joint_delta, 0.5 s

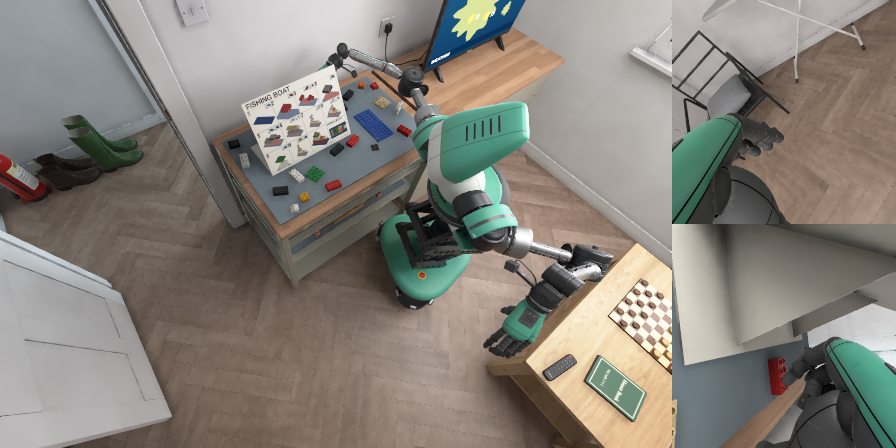R joints 79 99 -54 62 141 -71 -112, 501 -667 87, 55 -21 -81, 49 87 11, 39, tips 15 10 125, 15 84 125, 6 44 74, -10 41 66, -21 39 60. L joints 105 146 -41 130 106 -88 30, 245 500 206, 0 1 -100, -77 -64 0, 96, tips 15 12 123, 21 -106 124, 4 -106 125, -13 -107 122, -28 -104 102. Torso joints 86. Base. Camera 744 503 1054, -16 -44 -88, -97 26 4

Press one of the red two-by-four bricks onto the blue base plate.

R515371561491358594612499t500500500i500500500m500500500r500500500l500500500 L500500500500500500500500 B500500500
